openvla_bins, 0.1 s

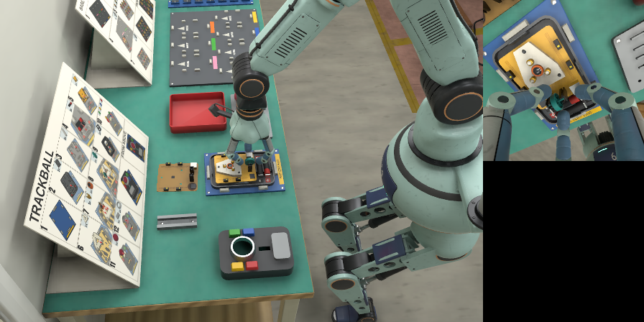R 19 -14 1198, 0 63 77, 83 -44 35, 36, tips 0 -26 146, 22 13 147, -23 13 147. Base. Camera 972, 1 -63 -78

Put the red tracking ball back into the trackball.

128 123 122 128 128 128 64 128 128 128 128 128 128 128 128 128 128 128 128
